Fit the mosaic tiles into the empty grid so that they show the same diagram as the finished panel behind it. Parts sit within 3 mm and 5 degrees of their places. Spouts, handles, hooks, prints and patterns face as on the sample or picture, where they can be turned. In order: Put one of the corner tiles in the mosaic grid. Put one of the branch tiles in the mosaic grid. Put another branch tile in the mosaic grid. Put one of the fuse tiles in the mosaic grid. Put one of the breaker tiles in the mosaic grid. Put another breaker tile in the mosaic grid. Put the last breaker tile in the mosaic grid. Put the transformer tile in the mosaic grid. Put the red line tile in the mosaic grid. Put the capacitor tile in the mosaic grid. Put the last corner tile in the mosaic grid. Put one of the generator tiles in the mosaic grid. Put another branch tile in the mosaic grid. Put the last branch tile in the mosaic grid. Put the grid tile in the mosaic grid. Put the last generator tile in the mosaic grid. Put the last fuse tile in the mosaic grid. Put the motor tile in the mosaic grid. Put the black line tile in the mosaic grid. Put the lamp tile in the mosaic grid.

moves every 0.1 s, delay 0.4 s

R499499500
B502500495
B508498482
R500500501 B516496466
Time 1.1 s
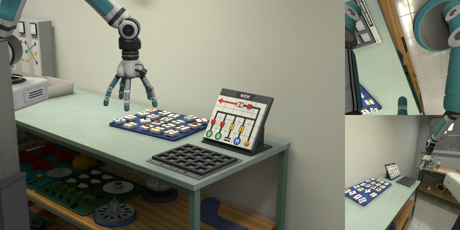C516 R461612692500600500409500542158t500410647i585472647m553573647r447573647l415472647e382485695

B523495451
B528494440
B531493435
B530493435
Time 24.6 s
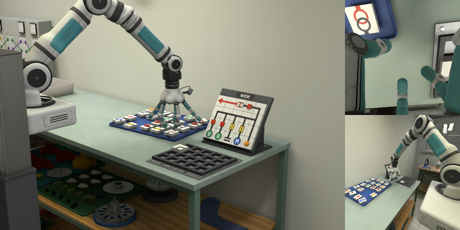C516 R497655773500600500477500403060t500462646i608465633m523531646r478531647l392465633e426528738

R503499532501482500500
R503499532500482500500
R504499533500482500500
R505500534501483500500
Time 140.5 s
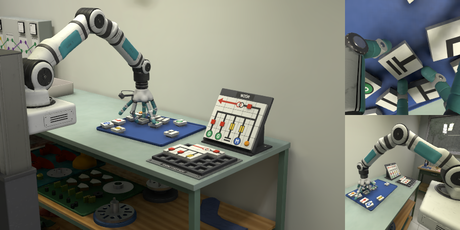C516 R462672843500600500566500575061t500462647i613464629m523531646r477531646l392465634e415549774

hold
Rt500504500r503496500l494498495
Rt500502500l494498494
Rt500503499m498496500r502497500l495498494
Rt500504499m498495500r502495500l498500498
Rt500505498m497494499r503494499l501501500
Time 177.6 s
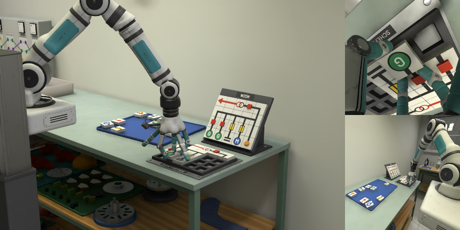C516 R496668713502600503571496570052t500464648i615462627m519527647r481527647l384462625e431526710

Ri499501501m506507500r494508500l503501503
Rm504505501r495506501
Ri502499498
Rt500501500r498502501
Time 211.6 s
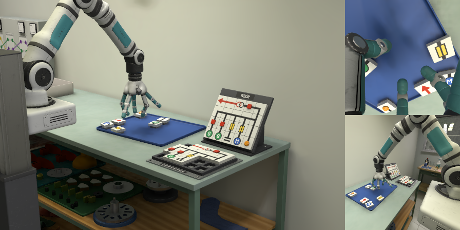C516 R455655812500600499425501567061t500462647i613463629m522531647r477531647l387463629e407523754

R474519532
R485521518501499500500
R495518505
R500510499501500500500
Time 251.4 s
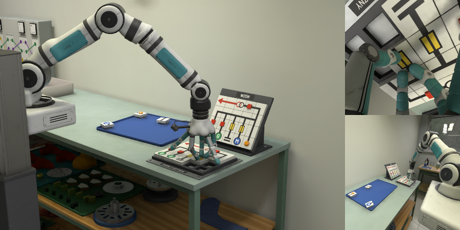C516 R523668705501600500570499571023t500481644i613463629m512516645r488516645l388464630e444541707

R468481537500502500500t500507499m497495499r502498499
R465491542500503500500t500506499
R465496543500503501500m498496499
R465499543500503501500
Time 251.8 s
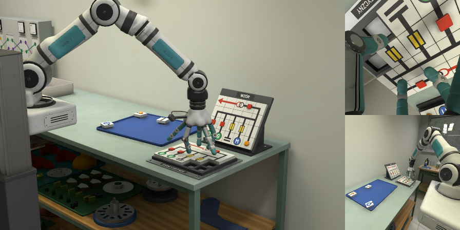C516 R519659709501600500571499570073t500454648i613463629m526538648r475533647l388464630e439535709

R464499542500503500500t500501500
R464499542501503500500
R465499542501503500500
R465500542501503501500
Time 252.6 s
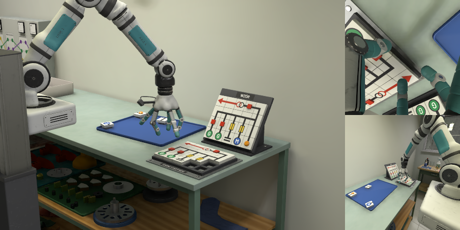C516 R488655747501600500577500564061t500462647i613463629m523531647r477531647l388464630e421520724

R465499542501503501500
R465499541501503500500
R465499542501503500500
R465499542501503501500
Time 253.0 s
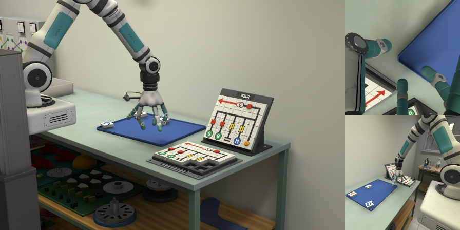C516 R473655765500600499580500560061t500462647i613463629m523531647r477531647l388464630e414517732

R466500541500503501500
R466500541500503500500
R466499542501503500500
R465499542501503500500
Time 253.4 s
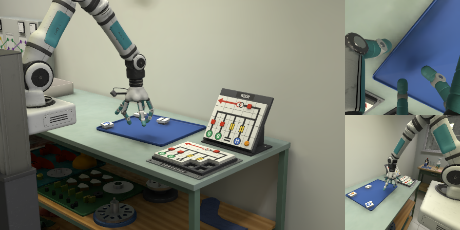C516 R458655784501600500583500556061t500462647i613463629m523531647r477531647l388464630e407516739

R465499541501503501500
R466501541501503501500
R467504540
R469512537501501500500
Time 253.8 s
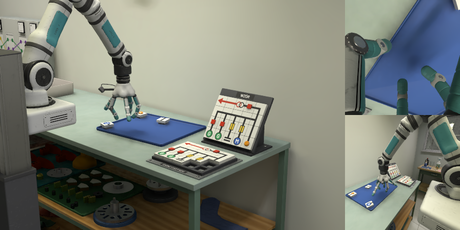C516 R442655803501600499585500552061t500462647i613463629m523531647r477531647l388464630e401517747

R474519531501501500500
R485521518
R495518505
R500510499
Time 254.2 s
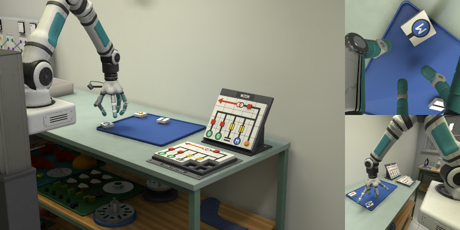C516 R427657821500600500587500549061t500462647i613463629m523531647r477531647l388464630e396520757

hold
hold
R500504497
R501510497
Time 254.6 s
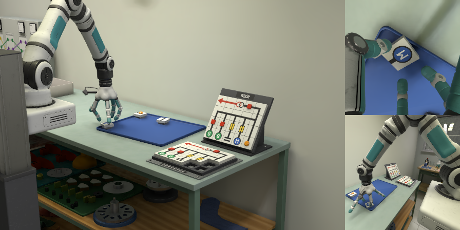C516 R422666828500600500588500548061t500462647i613463629m523531647r477531647l388464630e395526765

R501512498
R501510499
R500507498
R500503498
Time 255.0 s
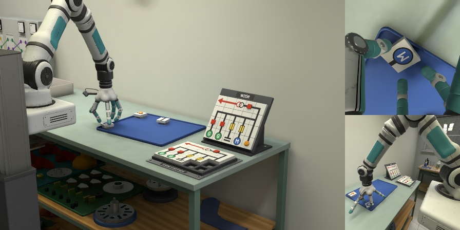C516 R422668828500600500588500548061t500462647i613463629m523531647r477531647l388464630e395527766

hold
hold
R500499499t500506500i501499498m496495500r504495500l495498494
hold
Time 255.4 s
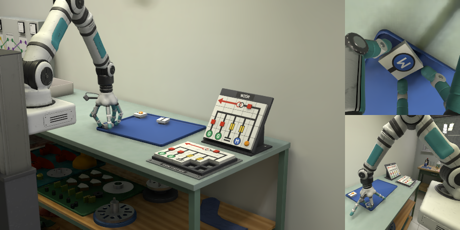C516 R422672828500600500588500548061t500462647i613463629m523531647r477531647l388464630e396530768

Ri500500499l495498494
Ri499501501l495498494
Rt500503499m498497499r502497499
Rt500505498m497496499r502496498l495498494
Rt500506498m496495499r503495498
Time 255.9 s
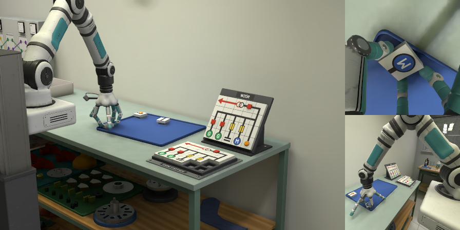C516 R422672828500600500588500548053t500466647i613463628m520528647r480528647l387463629e396530768

Rt500506498m496494499r503494498
Rt500507498m496494498l495499495
Rt500508497m497494497r502494498
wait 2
R500491499
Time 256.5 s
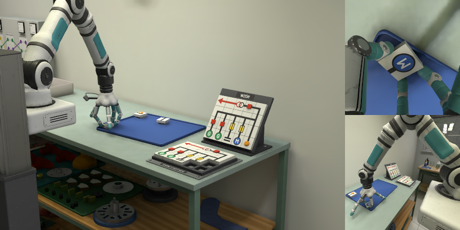C516 R422672828500600500588500548050t500467647i612464629m519527647r481527647l386463628e396530768

R501480498
R504466492500499500500
R509459484500497501500
R518464471500493501500
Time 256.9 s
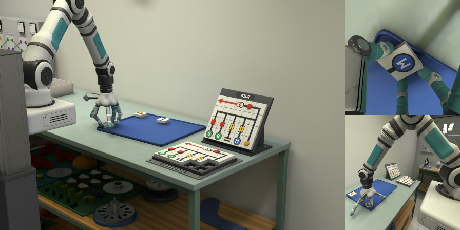C516 R422672828500600500588500548049t500467647i612464629m518526647r481526647l381462623e396530768

R526475461500489500500
R530487456500485500500
R530494455500483500500
R530498455500482500500
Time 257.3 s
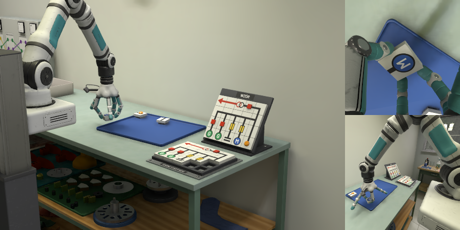C516 R424659825500600500587500550049t500467647i612464629m518526646r481526647l381462623e395522760

R529499456500481500500
R529500456500481500500
R529500456500481500500
R529499457501481500500
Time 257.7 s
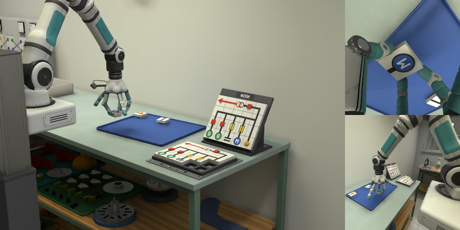C516 R436652807499600501574500567049t500467647i612464629m518526646r481526647l381462623e397516748

R528499456501481500500
R529499456500481500500
R529499457500481499500
R529500457500481499500
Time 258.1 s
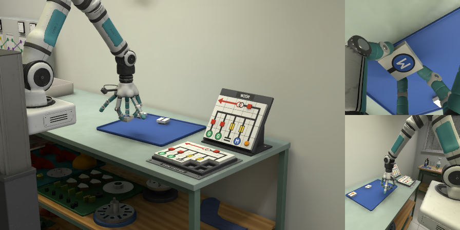C516 R449653788498600502552499585049t500467647i612464629m518526646r481526647l381462623e402514740

R528500456500481499500
R528499456501482500500
R529499457501482500500
R529499457500481499500
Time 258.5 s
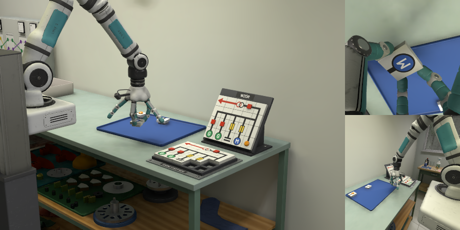C516 R462652770497600503526498597049t500467647i612464629m518526646r481526647l381462623e407513732

R529499457500481499500
R528500456501481499500
R528499456501481499500
R528499457500481499500
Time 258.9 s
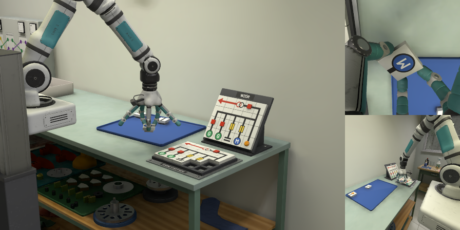C516 R475653751496600504498496600049t500467647i612464629m518526646r481526647l381462623e413514725

R528499458500481499500
R528500457501481500500
R528500456501482500500
R529503455501483499500
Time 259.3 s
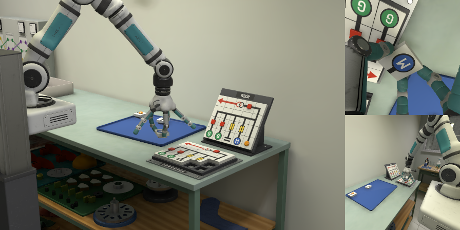C516 R488653732496600505470494595049t500467647i612464629m518526646r481526647l381462623e420517718

R528508456501485499500
R525519462500488499500
R519528470500492499500
R510528484
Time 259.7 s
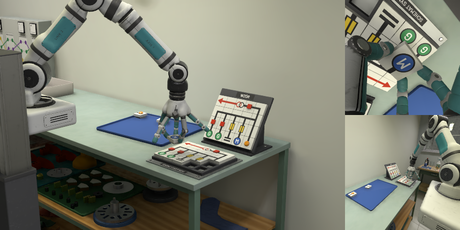C516 R501653713495600505444493583049t500467647i612464629m518526646r481526647l381462623e427523710

R502521495
R499510500
hold
hold
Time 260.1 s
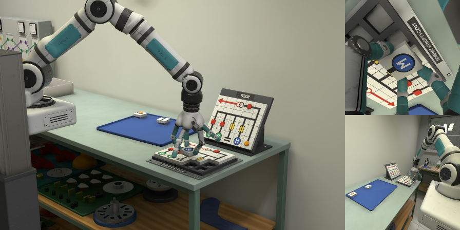C516 R512661697494600505430492571049t500467647i612464629m518526646r481526647l381462623e438533702

hold
hold
R498499501
R497499502
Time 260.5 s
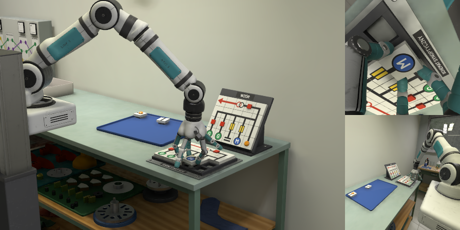C516 R513667696495600505430493571049t500467647i612464629m518526646r481526647l381462623e440537701

hold
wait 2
R499499500499499500500
R499500500499498499500
R499503500
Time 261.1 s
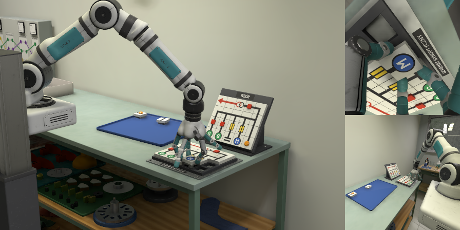C516 R513667696495600505430493571049t500467647i612464629m518526646r481526647l381462623e440536702

R498504499500499500500
hold
R499500500
Rt500501500m502500501r500501501l502500502
Rt500502500m503500501
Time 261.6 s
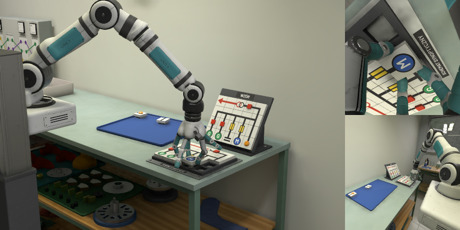C516 R513668696495600504428494569049t500467647i612464629m518526646r481526647l381462623e440537702

Rl501500501
Rt500502499m500499500r500499500l499500499
Rt500501499m499500499r500500499l498500498
Rt500500499r499500499
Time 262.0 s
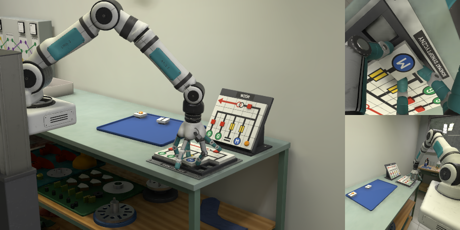C516 R513668696495600504428493569050t500466647i612464629m519527647r481526647l382462624e441537702

R498500500t500500499m500501500r499501500
Rt500499500r499501500
Rt500497500m502504501r497503501
Rt500494500m505507501r495507501l502500502
Rt500496500m506508501r495508501l504501504
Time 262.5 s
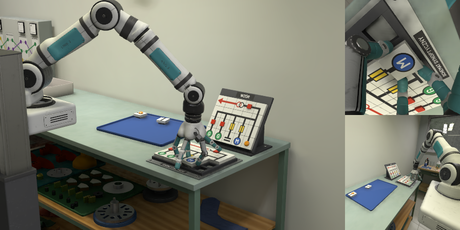C516 R513668696495600504428493569051t500465647i612464629m519527646r481527646l381462623e441537702

Rm506507500r495507500l504501505
Rm505505500r496505500
Rm503502500l502501502
Rm499498500l502501502
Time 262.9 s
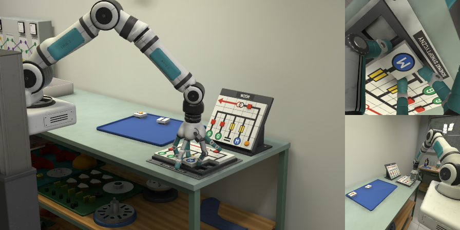C516 R513668696495600504428493569057t500461647i612464629m520529646r479529646l382462623e441537702

Rm498497500r499501501
Rl498499498
R499498500t500503500i501499500l498499498
R499489499t500506500m498497500r503497500
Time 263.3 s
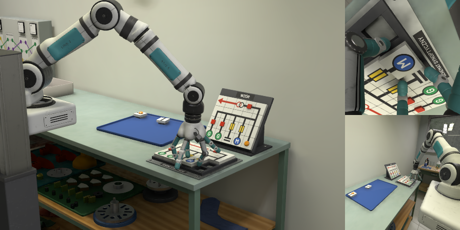C516 R513668696495600504428493569069t500459647i612464629m526536647r475535646l387463629e441537702

R500481499499500499500t500509500m496494500r505494500
R499484500497501497500t500510500m494492500r507491500
R497493502496501495500t500511500m493491500r507490500
R497499503t500506500m493491500r507490500
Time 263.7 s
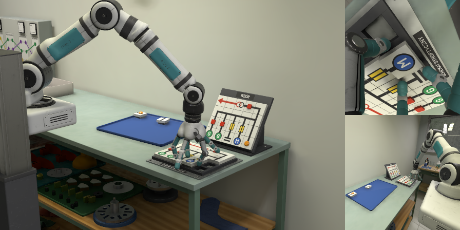C516 R513668696495600504428493569067t500461647i613463628m524533647r474535647l387463629e441537702

R498500501t500506500m497495500r507491500
R499501500m497495500r504495500
R499501500t500504499m498497499r502497499l501500500
R499501500t500511495i497501503m493491496r505492496l503501502
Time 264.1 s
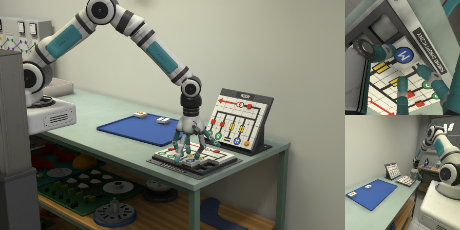C516 R513663696500600500429500570043t500473647i613463629m518524647r481526647l387463629e437533703

R499501500t500501500i500501500m499499500r501498500l500500499
R499502500t500497501l499500499
R499503500i501500499
R499506500i503499497
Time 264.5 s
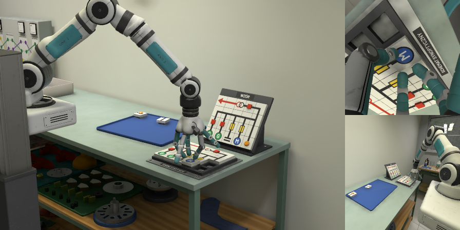C516 R513664696500600500428500570029t500479646i613463629m514519646r486519647l388463630e437533703

R499508499
R499512499
R498517500
R498514500r499501500
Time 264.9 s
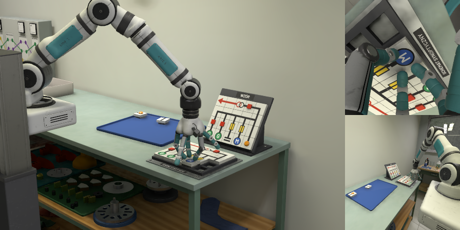C516 R513666696500600500428500570027t500478646i610465632m513518647r487517647l388464629e438534703

R497512500i502499498
Rt500497502r498503502
Rt500498501i501499499r498502501
R497510500t500500501m500500501r499501501l500500501
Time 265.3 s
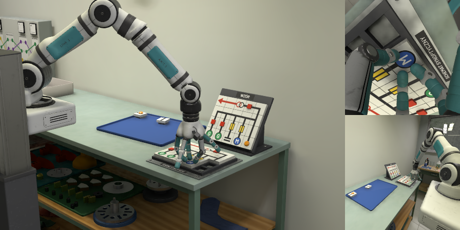C516 R513668696500600500429500570024t500480645i612464630m512517645r489516645l388464629e440535703

R497503500t500495501m503504501r497504501
R497493501t500488502m507510502r492510502
R496476509t500483501m510514501r490514501l501500500
R495463520t500487501m508511501r492512501l500500499
R491469536500499500500t500493500r495507500l499500499
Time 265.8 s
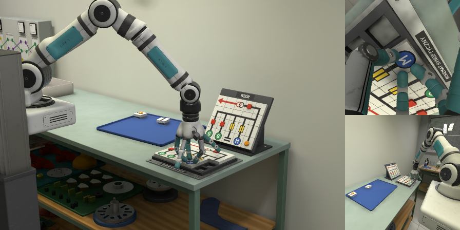C516 R513668696501600500428500570024t500480645i613463629m512517645r488516645l387463629e440536703

R489483548500498500500
R489493554500497500500m501501500
R490497555500497500500
R489499555500497500500
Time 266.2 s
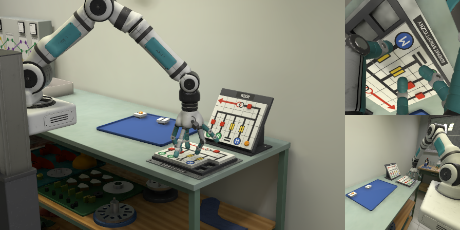C516 R512658702500600500428500570056t500463647i613463629m521529647r479529647l388464629e435530705

R489499554501496500500
R489498554501496500500
R489499554501497500500
R489499554500497500500
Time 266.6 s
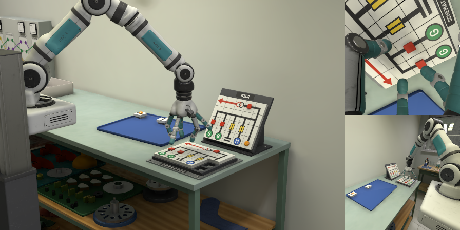C516 R507656726500600500426500567060t500462647i613463629m522531647r478531647l387464629e431526716

R490499554500496500500
R490499554501496500500
R489500554501497500500
R489499554501497500500
